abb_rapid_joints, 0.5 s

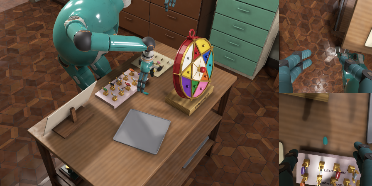R joints 135 73 -105 100 -70 76 -44, 533 -227 89, 0 1 -100, 5 -100 -1, 123, tips 0 -70 147, 12 70 148, -12 70 148. L joints 111 115 -57 121 -62 102 -50, 362 379 211, 0 -1 -100, 2 -100 1, 60, tips 0 39 145, 12 -38 146, -12 -38 146. Torso joints 365. Base. Camera 1063 -1255 1090, -35 64 -68, 87 50 2
T_ROB_R: MoveAbsJ [135.0,73.1,-105.3,100.0,-70.3,75.8,-43.7], vmax, fine, tool0;
T_ROB_R: g_MoveTo 122.9;
T_ROB_R: Set_thumb [0.0,-70.3,147.4];
T_ROB_R: Set_index [11.5,69.7,148.1];
T_ROB_R: Set_middle [-11.5,69.7,148.1];
T_ROB_L: MoveAbsJ [110.6,114.7,-57.1,121.3,-61.8,102.2,-50.0], vmax, fine, tool0;
T_ROB_L: g_MoveTo 59.6;
T_ROB_L: Set_thumb [0.0,38.6,145.4];
T_ROB_L: Set_index [11.5,-38.4,146.4];
T_ROB_L: Set_middle [-11.5,-38.0,146.2];
Set_torso [365.3];
Set_base [0.0,0.0,0.0];

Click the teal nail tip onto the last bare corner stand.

T_ROB_R: MoveAbsJ [134.9,73.1,-105.3,100.1,-70.3,75.7,-43.6], vmax, fine, tool0;
T_ROB_R: g_MoveTo 108.7;
T_ROB_R: Set_thumb [0.0,-62.1,145.5];
T_ROB_R: Set_index [11.5,60.2,146.4];
T_ROB_R: Set_middle [-11.5,61.8,146.7];
T_ROB_L: g_MoveTo 60.0;
T_ROB_L: Set_thumb [0.0,39.3,145.3];
T_ROB_L: Set_index [11.5,-38.3,146.4];
T_ROB_L: Set_middle [-11.5,-38.7,146.3];
